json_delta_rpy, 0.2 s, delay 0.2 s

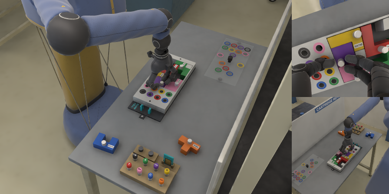R 601 -71 892, 2 5 -100, 18 98 6, 25, tips 0 -26 158, 15 21 160, -15 21 160. Base. Camera 1201 -902 1916, -43 52 -74, 76 65 1

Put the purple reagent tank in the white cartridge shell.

{"arm": {"position": {"x": 0.9, "y": -6.4, "z": 20.6}, "rotation": {"roll": -0.1, "pitch": 0.1, "yaw": -1.0}, "thumb": {"thumb_x": 0.0, "thumb_y": 3.3, "thumb_z": -0.9}}}
